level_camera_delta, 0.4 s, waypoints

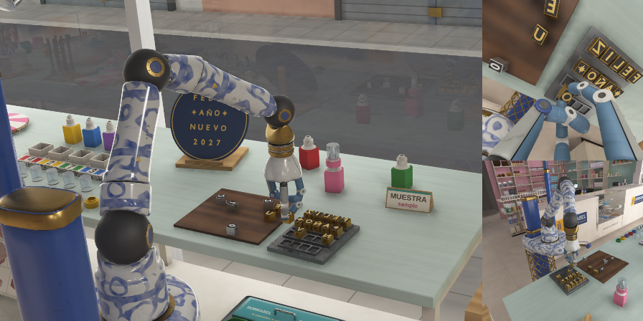R 30 861 1696, -1 100 0, 86 1 -51, 28, tips 0 28 103, 18 8 147, -17 8 147. Base. Camera 938, -3 39 92, 100 9 0

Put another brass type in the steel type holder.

R504500499500500499485t500500499i482498493m518498492 B500500500
